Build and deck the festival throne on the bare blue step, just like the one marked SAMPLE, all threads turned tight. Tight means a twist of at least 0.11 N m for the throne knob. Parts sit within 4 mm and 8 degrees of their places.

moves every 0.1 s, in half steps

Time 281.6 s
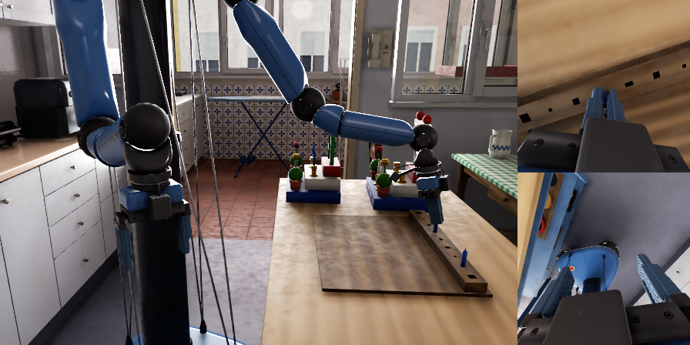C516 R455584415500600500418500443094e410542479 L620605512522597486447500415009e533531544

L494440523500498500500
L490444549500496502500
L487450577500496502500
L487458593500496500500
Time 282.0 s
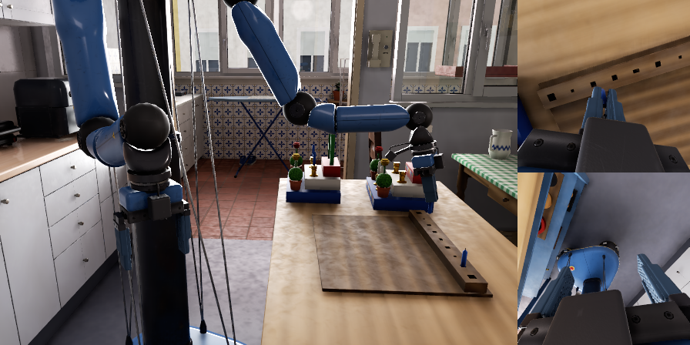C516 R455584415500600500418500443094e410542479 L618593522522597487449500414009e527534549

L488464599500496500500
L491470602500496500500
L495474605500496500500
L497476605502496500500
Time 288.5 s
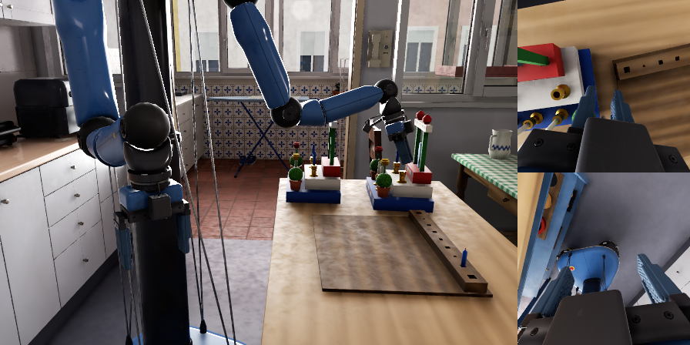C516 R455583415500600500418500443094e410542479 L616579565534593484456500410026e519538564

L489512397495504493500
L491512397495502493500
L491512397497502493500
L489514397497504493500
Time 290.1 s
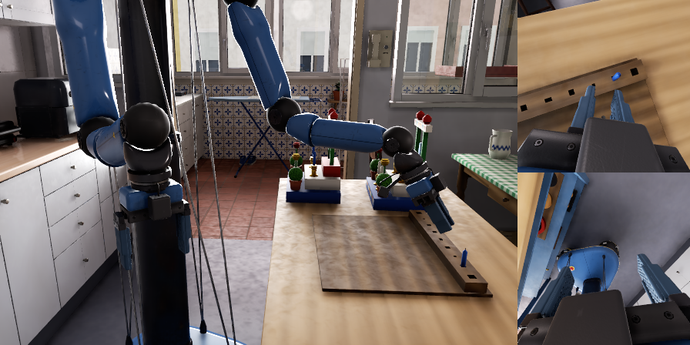C516 R455583415500600500418500443094e410542479 L610597473549582470448500415026e516537538

L514538441
L518534466498502498500
L512520488
hold
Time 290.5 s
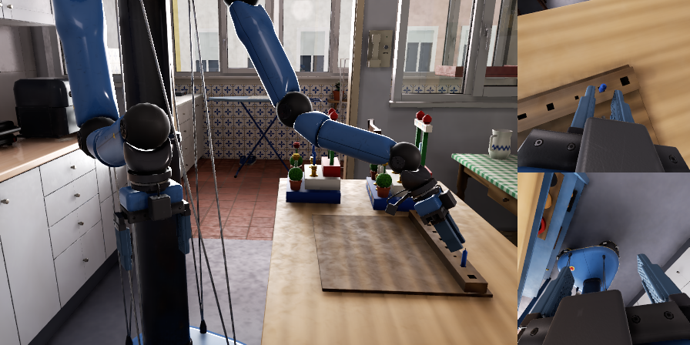C516 R455584415500600500418500443094e410542479 L613603466550581469447500415026e523533531

hold
L500498502
L502502500
L509510495
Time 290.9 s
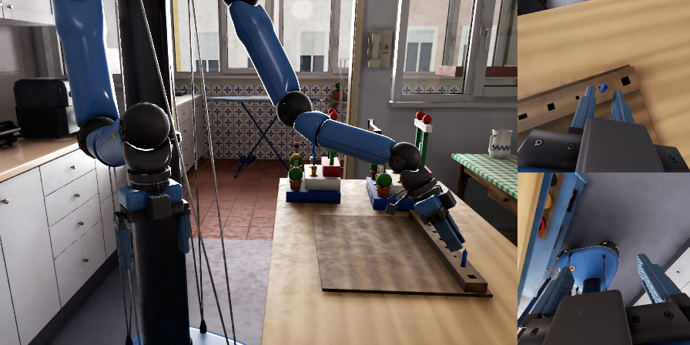C516 R455583415500600500418500443094e410542479 L614603467550581469447500415026e523532531

L513520492
L516526490
L516526490
L511518494
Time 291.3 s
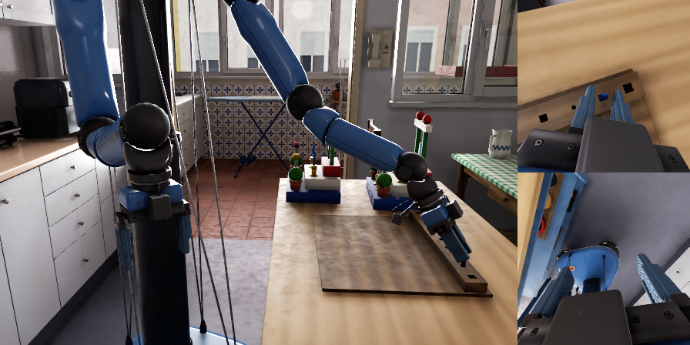C516 R455584415500600500418500443094e410542479 L617609464550581469447500415026e529527526

L507512495
L502506498
hold
hold
L500500500500500500474
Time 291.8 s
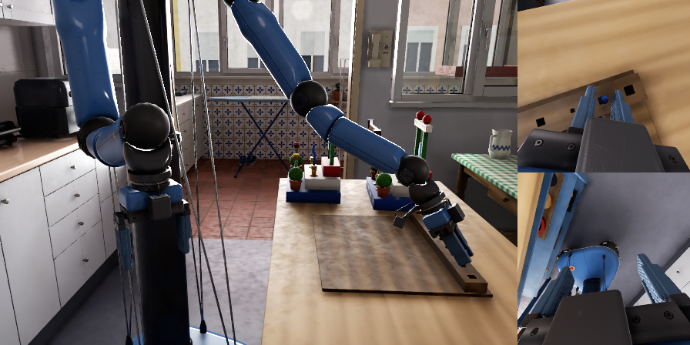C516 R455584415500600500418500443094e410542479 L618610464550581469447500415026e532525525

hold
hold
hold
hold
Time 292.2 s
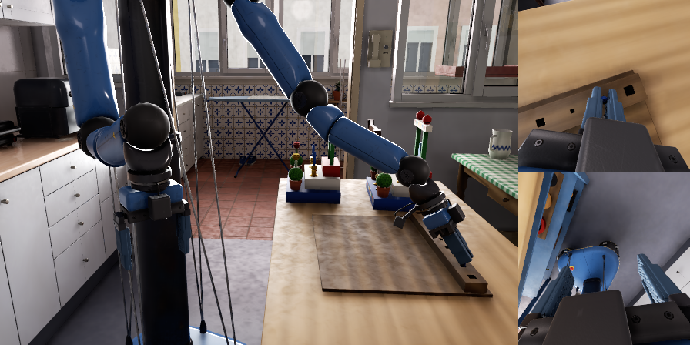C516 R455584415500600500418500443094e410542479 L618610464550581469447500415009e532525524

hold
hold
hold
L500474500
L500450502
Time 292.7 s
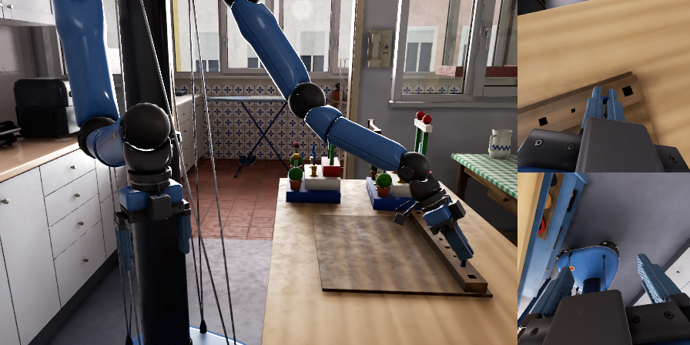C516 R455584415500600500418500443094e410542479 L618606464550581469447500415009e530526526

L500440512500498500500
L500440526500496500500
L501444555500492500500
L504452584500490500500
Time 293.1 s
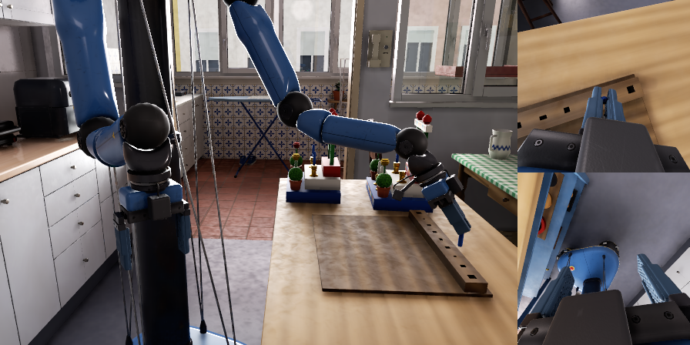C516 R455584415500600500418500443094e410542479 L618594473551581471451500413009e523533533

L506460600500490500500
L505466606500490500500
L505472608500490500500
L505476608500490500500
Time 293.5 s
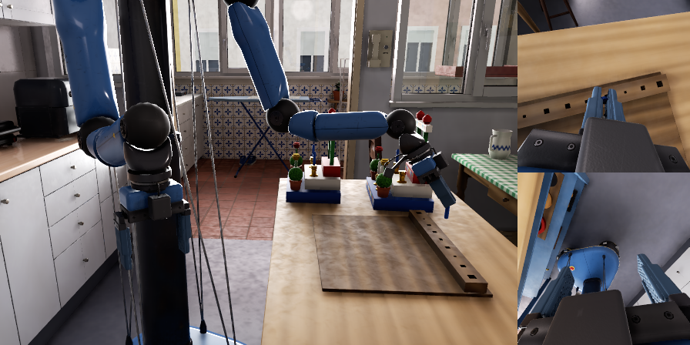C516 R455583415500600500418500443094e410542479 L619586497553581475457500410009e516539544

L505478608500488500500
L505480606500488500500
L505482608502490500500
L504482610502490500500
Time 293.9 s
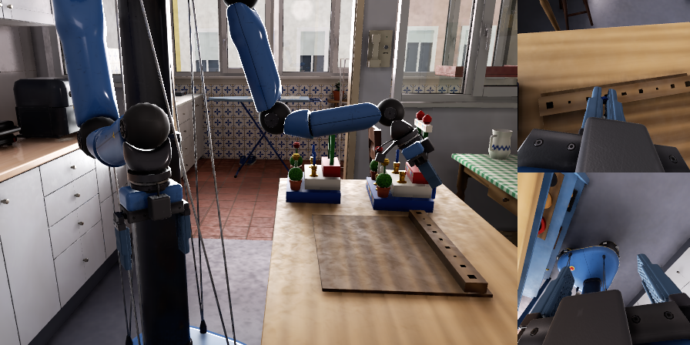C516 R455584415500600500418500443094e410542479 L620582521555581479465500406009e511541552

L505484608500488500500
L505484608500488498500
L505486608500490500500
L504486610500490500500
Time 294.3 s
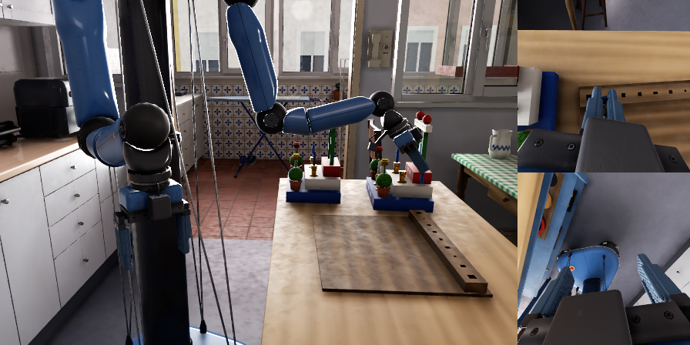C516 R455583415500600500418500443094e410542479 L620578545556581483472499404009e508542557

L504488610502490500500
L505490608502490500500
L505490608500488500500
L503492608500488500500
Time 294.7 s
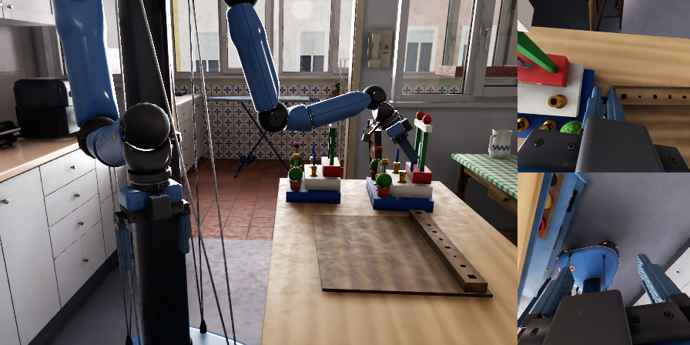C516 R455583415500600500418500443094e410542479 L621576566557581487479499402009e509542562

L503498606502490500500
L503504596502490500500
L503512567
L500520536500496500500
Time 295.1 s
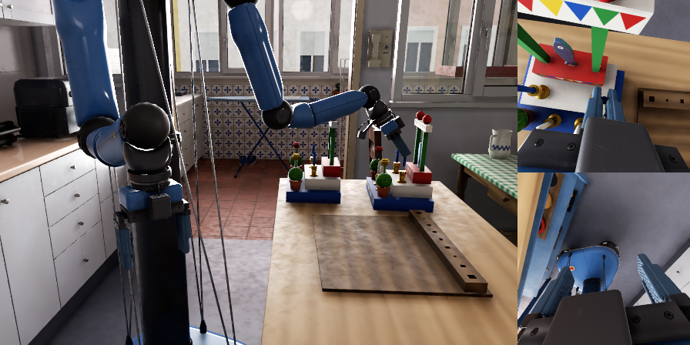C516 R455583415500600500418500443094e410542479 L622578588558581491486500401009e512541567

L500512514
L500502502
hold
hold
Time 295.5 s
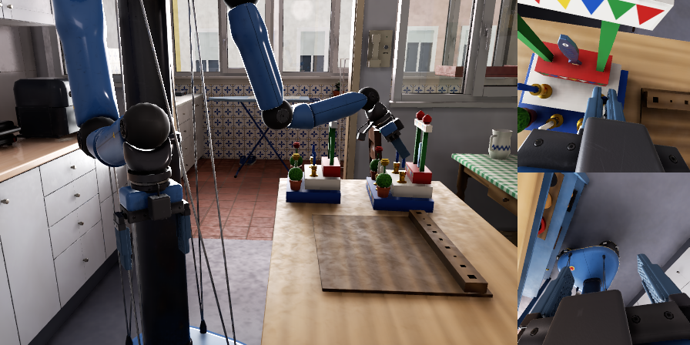C516 R455584415500600500418500443094e410542479 L622579588558581492487500401009e512540567

L500508500
L500516500
L498516500
L498514500
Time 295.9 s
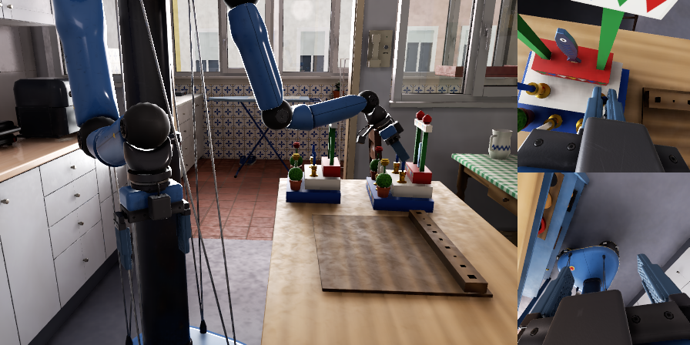C516 R455583415500600500418500443094e410542479 L622582588558581492487500401009e512541567

L500516500
L500516500500500502500
L500512500
L500510500
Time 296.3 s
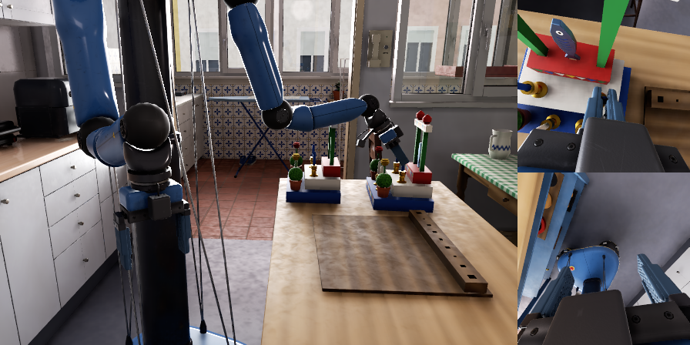C516 R455583415500600500418500443094e410542479 L622585588558581492487500401009e512540567

L500506500
L500502500
hold
hold
L500502500502500502514
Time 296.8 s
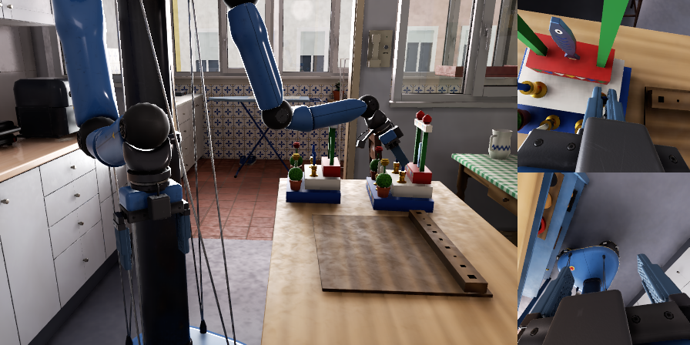C516 R455584415500600500418500443094e410542479 L622586588558581492487500401009e512540567

hold
hold
hold
hold
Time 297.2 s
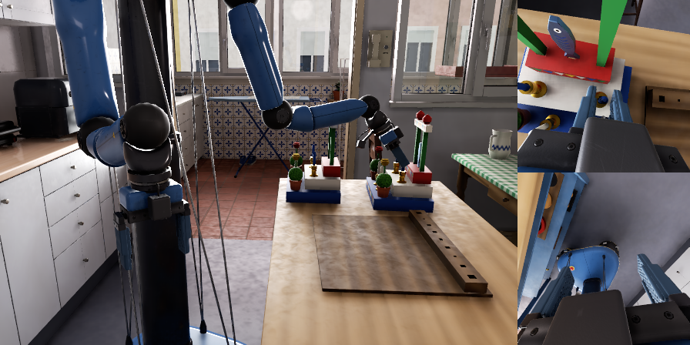C516 R455584415500600500418500443094e410542479 L622586588557582492487500401023e512540567

hold
hold
hold
hold
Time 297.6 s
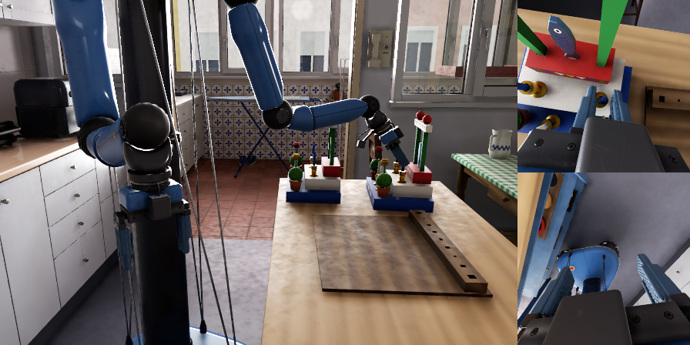C516 R455583415500600500418500443094e410542479 L622586588557582492487500401023e512540567

hold
hold
hold
hold
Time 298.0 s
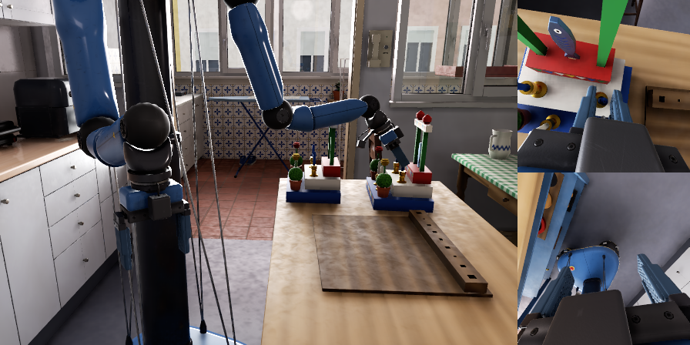C516 R455583415500600500418500443094e410542479 L622586588557582492487500401023e512540567

hold
L486480502
L471460503500500500537
L459448501
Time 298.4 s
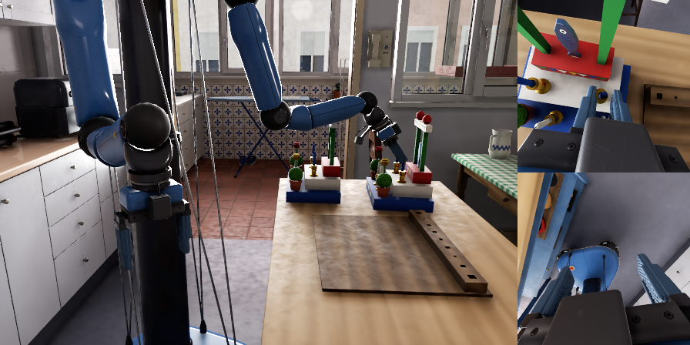C516 R455583415500600500418500443094e410542479 L619582589557582493487500401023e510541567

L452442494
L445446475
L443456454
L444470436
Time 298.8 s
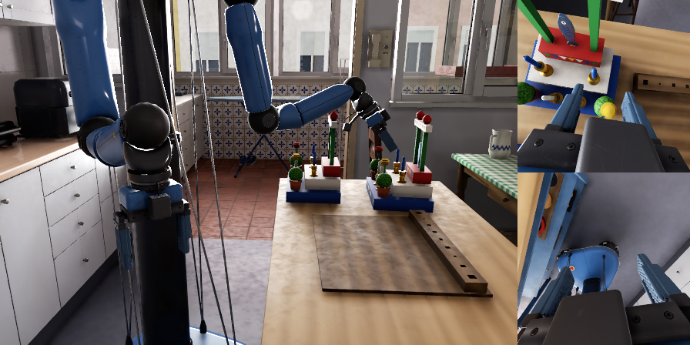C516 R455583415500600500418500443094e410542479 L607570583557582493487500401060e500543563

L445480426
L448486423
L452490423
L462494437498500500500
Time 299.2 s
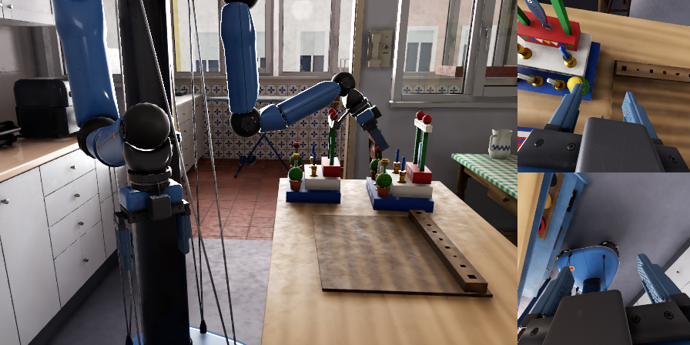C516 R455584415500600500418500443094e410542479 L595566567557582493487501401060e487545559

L473498455
L485500477
hold
hold
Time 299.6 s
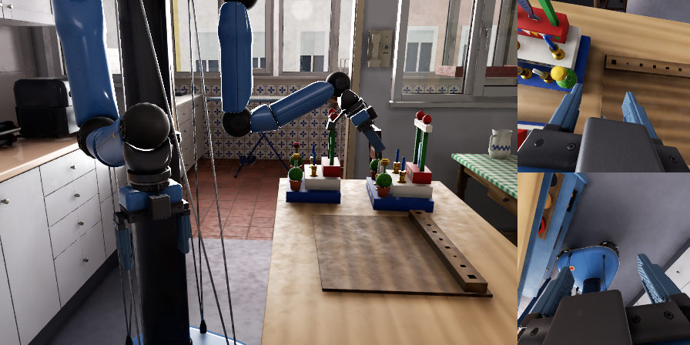C516 R455583415500600500418500443094e410542479 L591566560557582492487500401060e483545558

L502500500
hold
L500500498
hold
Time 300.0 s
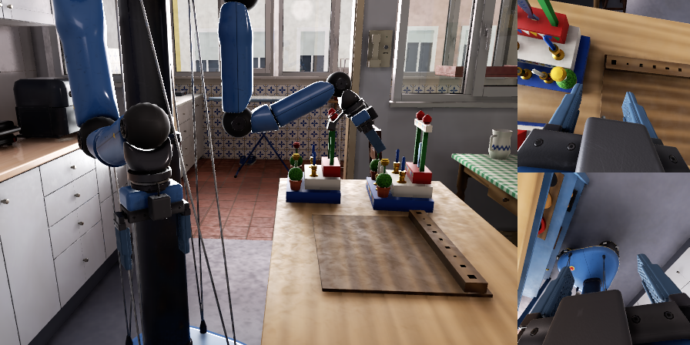C516 R455583415500600500418500443094e410542479 L592566560557582492487500401060e483545558

hold
hold
hold
hold
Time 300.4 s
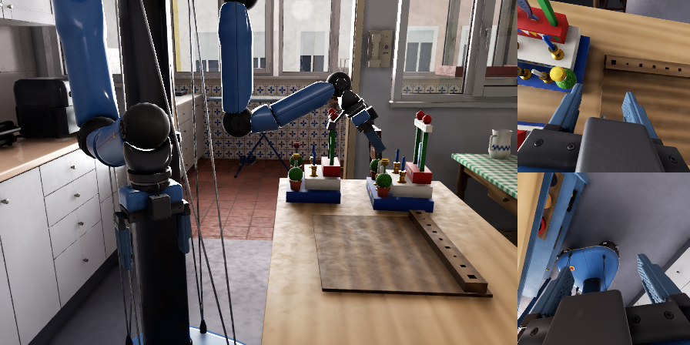C516 R455583415500600500418500443094e410542479 L592566560557582492487500401060e483545558

hold
hold
hold
hold
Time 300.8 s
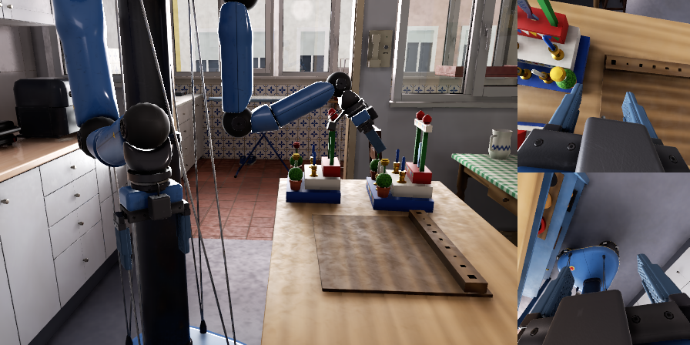C516 R455583415500600500418500443094e410542479 L592566560557582492487500401060e483545558

done
